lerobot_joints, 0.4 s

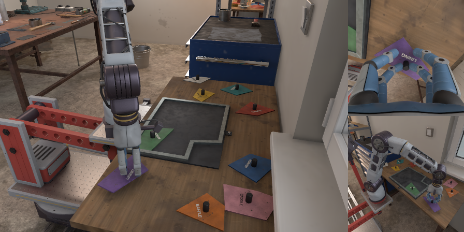R joints 61 20 100 0 61 5, 571 -462 853, 0 0 -100, 40 -92 0, 30, tips 18 -23 147, 18 23 146, -18 13 145, -18 -15 145. Torso joints 187. Base. Camera 838 -994 1352, -23 83 -50, 97 26 0
{"j1.pos": 61.4, "j2.pos": 19.6, "j3.pos": 99.8, "j4.pos": -0.2, "j5.pos": 60.8, "j6.pos": 4.9, "grip.pos": 23, "thumb_x.pos": 18.4, "thumb_y.pos": -23.0, "thumb_z.pos": 146.8, "index_x.pos": 18.4, "index_y.pos": 22.5, "index_z.pos": 146.5, "middle_x.pos": -18.4, "middle_y.pos": 13.4, "middle_z.pos": 144.6, "ring_x.pos": -18.4, "ring_y.pos": -14.5, "ring_z.pos": 145.1, "t1.pos": 186.6, "forward.pos": 0.0, "left.pos": 0.0, "turn_left.pos": 0.0}

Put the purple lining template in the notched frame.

{"j1.pos": 60.6, "j2.pos": 18.2, "j3.pos": 99.9, "j4.pos": 0.5, "j5.pos": 62.5, "j6.pos": 4.9, "grip.pos": 24, "thumb_x.pos": 18.4, "thumb_y.pos": -22.2, "thumb_z.pos": 147.0, "index_x.pos": 18.4, "index_y.pos": 22.4, "index_z.pos": 146.8, "middle_x.pos": -18.4, "middle_y.pos": 6.8, "middle_z.pos": 141.9, "ring_x.pos": -18.4, "ring_y.pos": -7.2, "ring_z.pos": 142.3, "t1.pos": 186.6, "forward.pos": 0.0, "left.pos": 0.2, "turn_left.pos": 0.0}
